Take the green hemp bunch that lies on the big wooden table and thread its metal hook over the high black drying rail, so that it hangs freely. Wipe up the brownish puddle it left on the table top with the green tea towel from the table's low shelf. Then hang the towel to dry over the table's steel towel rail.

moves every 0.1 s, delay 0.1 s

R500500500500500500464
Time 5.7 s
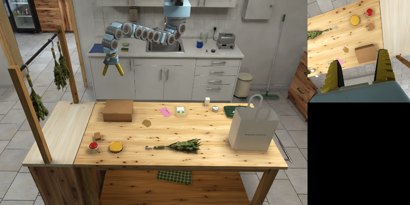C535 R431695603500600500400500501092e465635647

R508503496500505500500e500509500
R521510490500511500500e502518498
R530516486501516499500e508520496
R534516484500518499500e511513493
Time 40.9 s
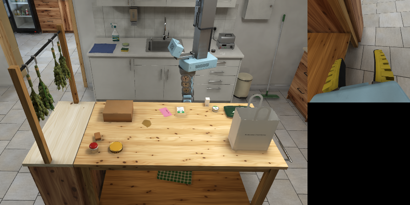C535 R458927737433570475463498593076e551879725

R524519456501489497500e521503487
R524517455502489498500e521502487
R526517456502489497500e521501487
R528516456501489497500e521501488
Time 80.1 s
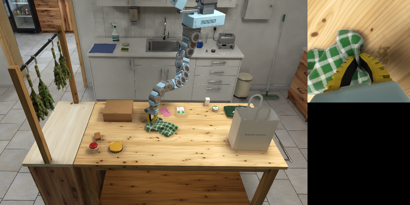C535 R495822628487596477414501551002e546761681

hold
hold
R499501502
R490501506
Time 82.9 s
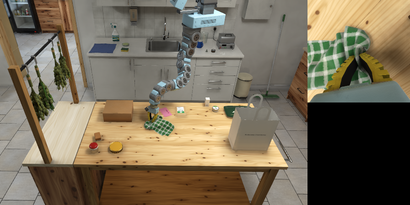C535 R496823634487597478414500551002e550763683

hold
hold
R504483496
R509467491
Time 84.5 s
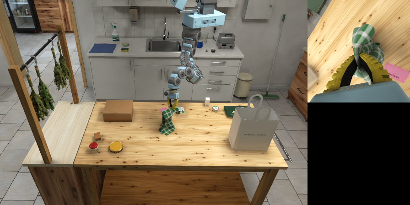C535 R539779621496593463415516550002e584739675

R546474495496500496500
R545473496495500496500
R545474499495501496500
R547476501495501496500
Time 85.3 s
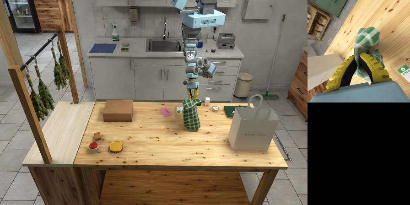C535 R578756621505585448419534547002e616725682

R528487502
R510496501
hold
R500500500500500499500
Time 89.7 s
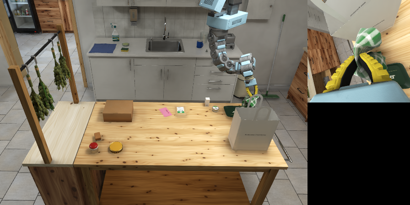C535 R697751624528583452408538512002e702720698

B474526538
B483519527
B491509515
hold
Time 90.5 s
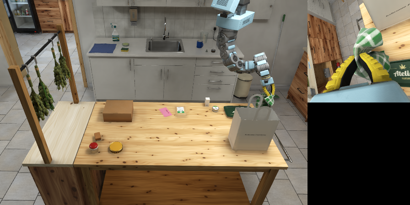C535 R726752628533583455408538502002e728720704

hold
hold
hold
hold
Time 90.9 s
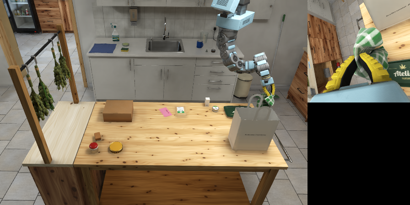C535 R726752628533583455408538502002e728720704

hold
hold
hold
hold
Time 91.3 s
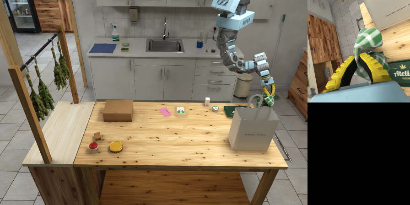C535 R727752628533583455408538502002e728720704

hold
hold
hold
hold
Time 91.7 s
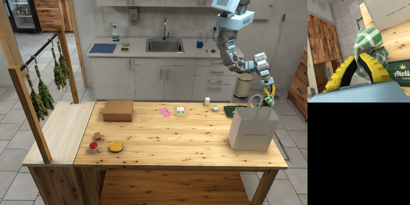C535 R727752628533583455408538502002e728720704

hold
hold
hold
hold
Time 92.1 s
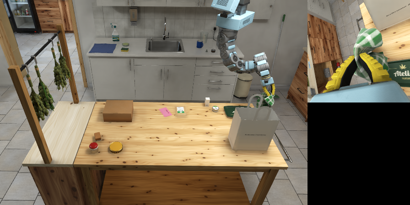C535 R727752628533583455408538502002e728720704

hold
hold
hold
hold
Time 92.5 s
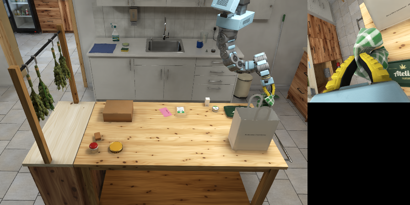C535 R727752628533583455408538502002e728720704

hold
R509516500502499502500
R517532501504498503500
R518539502505497503500e496531501
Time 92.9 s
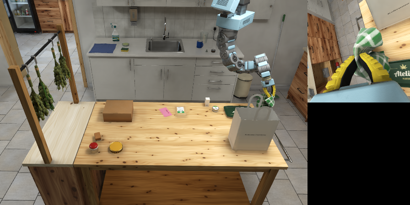C535 R729757628532585457407536502002e728722704

R516537502505497503500e495535497
R511538502505498503500e494530497
R508537501504498502500e493524499
R508535501504498502500
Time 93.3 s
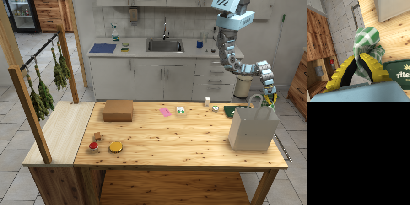C535 R735773629528589465405531502002e726735704

R513533502504498502500e496519498
R524522500503498501500e500516496
R532511500502499501500e506508496
R537506500501499501500
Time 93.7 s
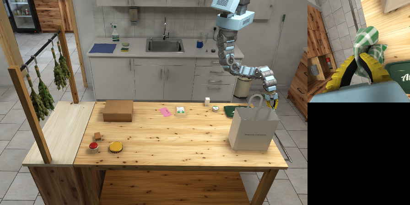C535 R743786629526592471404528501002e724743702

R536507500501499501500
R529514501502499501500
R519522500502499500500
R504529500502499500500
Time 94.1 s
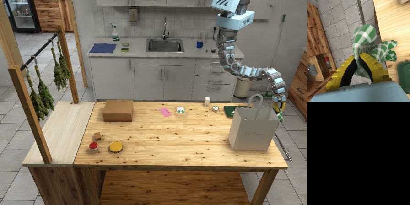C535 R757791629524593474403525501002e728744700

R494534502502499500500
R488535502502500500500
R488535500502499501500
R488535499502499501500
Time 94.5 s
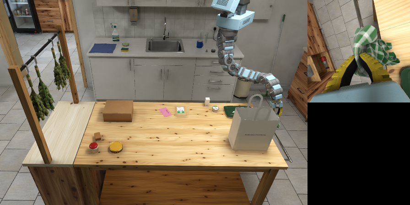C535 R754806629523595477403524502002e724751698

R489534501502499501500
R493521502
hold
hold
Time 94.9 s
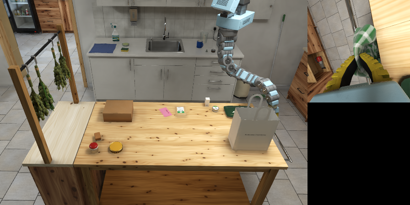C535 R750817629522595479403522501002e720758697

hold
hold
hold
hold
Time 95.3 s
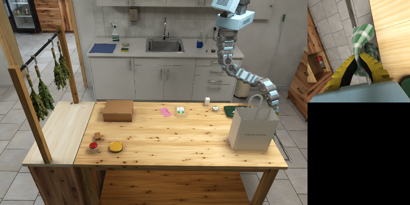C535 R750817629522595479403522501002e720758697

hold
hold
hold
hold
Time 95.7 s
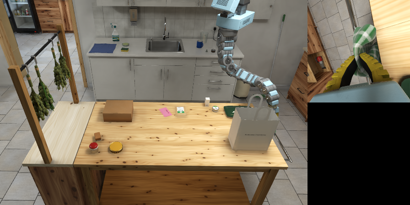C535 R751817629522595479403522501002e720758697

hold
hold
hold
hold
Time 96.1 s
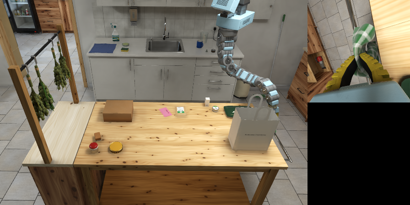C535 R751817629522595479403522501002e720758697

hold
hold
hold
hold
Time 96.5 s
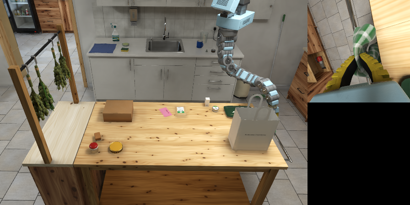C535 R751817629522595479403522501002e720758697

hold
hold
hold
hold
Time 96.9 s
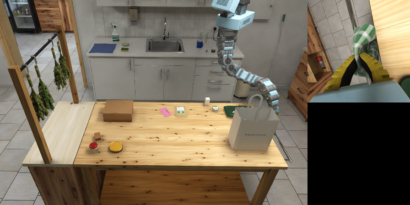C535 R751817629522595479403522501002e720758697

hold
hold
hold
hold
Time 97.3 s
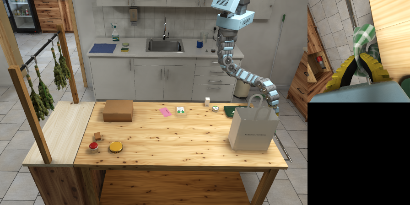C535 R751817629522595479403522501002e720758697

hold
hold
hold
hold
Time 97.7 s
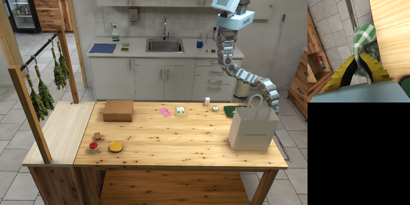C535 R751817629522595479403522501002e720758697

hold
hold
hold
hold
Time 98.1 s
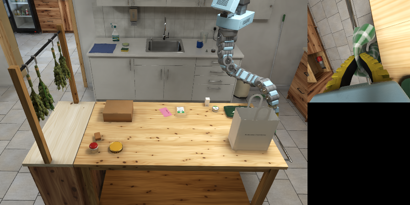C535 R751817629522595479403522501002e720758697

hold
hold
hold
hold
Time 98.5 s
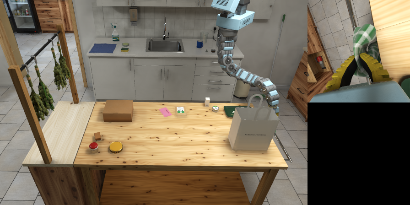C535 R751817629522595479403522501002e720758697

hold
hold
hold
hold
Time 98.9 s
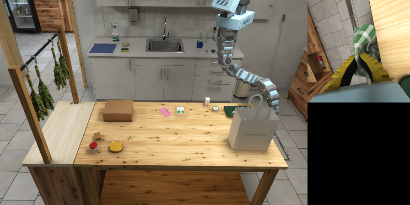C535 R751817629522595479403522501002e720758697

hold
hold
hold
hold
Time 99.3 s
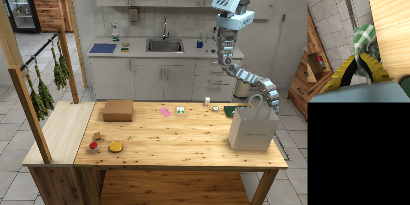C535 R751817629522595479403522501002e720758697

hold
hold
hold
hold
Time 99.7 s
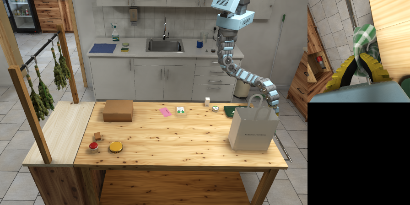C535 R751817629522595479403522501002e720758697

hold
hold
hold
hold
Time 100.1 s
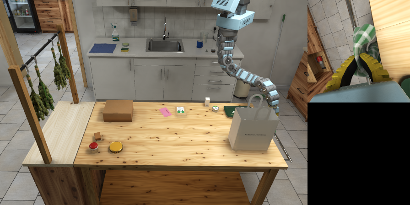C535 R751817629522595479403522501002e720758697

hold
hold
R514503500500500501500
R528507499500500502500
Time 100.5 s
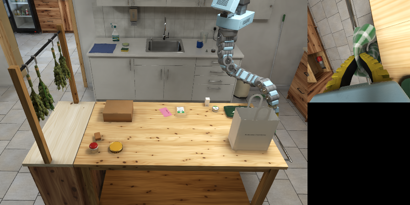C535 R751818629521595479402522501002e720758697

R534508500501500502500
R531510501501500502500
R528513499500500502500
R523519500
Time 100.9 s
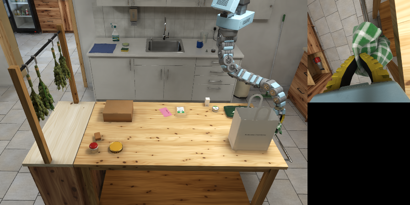C535 R767823628517596480401517501002e724757689

R515524501500500500500
R507528502500500500500
R502529501
R501528500500500500500
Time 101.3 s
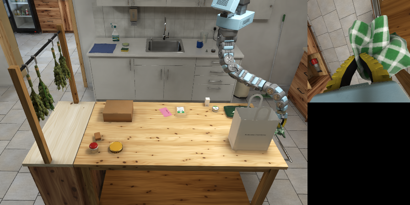C535 R771833628515597480401516502002e723759684

R500529501
R500529501500499500500
R500529501500499500500
R500528501500500500500
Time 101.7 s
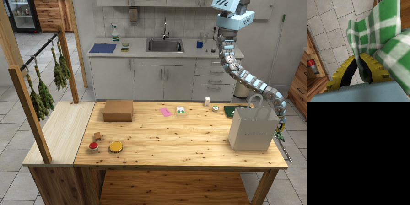C535 R771847628514597479401514501002e722762675

R499517502
hold
R498503501
R499502500
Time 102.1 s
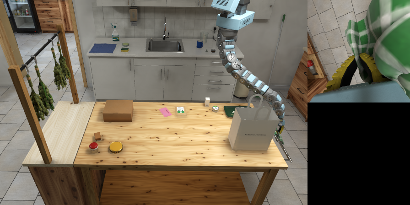C535 R771852629514597479401514502002e723762673

hold
hold
R500500500500500500500
hold
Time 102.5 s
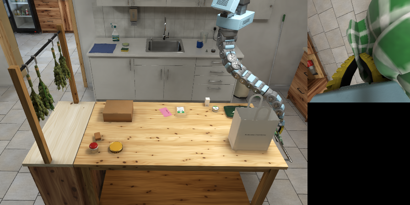C535 R771852628513597479401514502002e722762673

hold
R499501500
hold
hold
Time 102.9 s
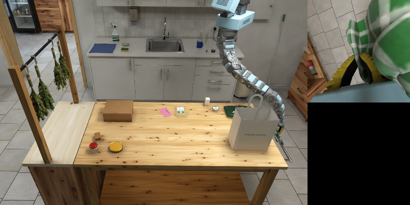C535 R771852628513597479401514502002e723762673

hold
hold
hold
hold
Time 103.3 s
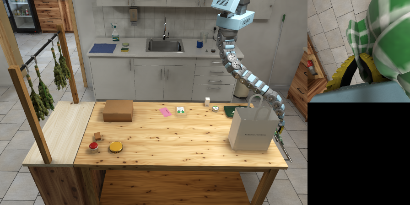C535 R771852628513597479401514502002e723762673

hold
hold
hold
hold
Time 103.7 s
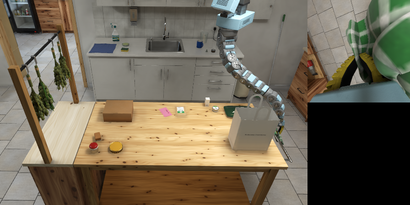C535 R771852628513597479401514502002e723762673

hold
hold
hold
hold
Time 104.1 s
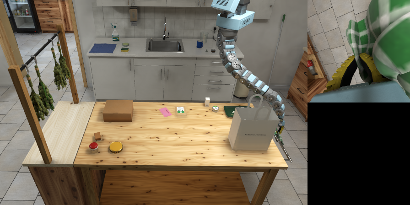C535 R771852628513597479401514502002e723762673

R499501500500500500540
R499502500500499500540
R499502500500499499540
R500498500500500499540
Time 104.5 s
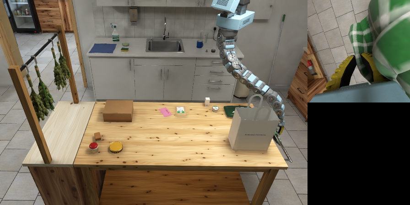C535 R771852629513597480401513501022e723761672

R508488500500500499528
R516477499
R521471499500500498500
R521471500
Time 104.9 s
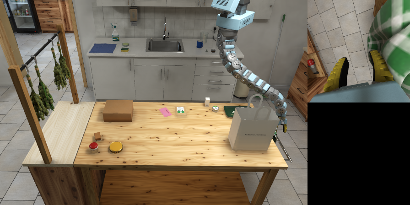C535 R775846629514597480401515501060e724759673

R521471500500500498500
R519469500
R515465502500500498500
R515459505500500497500
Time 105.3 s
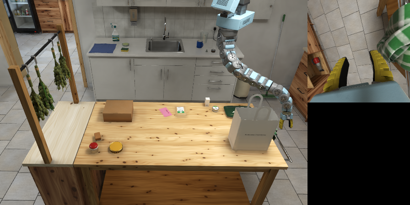C535 R784832629517596479402517501060e728752674

R510456507500500498500
R508455508500500497500
R507455509500500497500
R506457507500500498500
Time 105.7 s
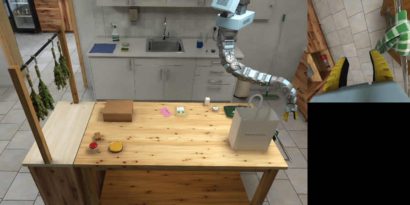C535 R788809632523595479403524501060e731745684

R505474504
R501492502
hold
hold
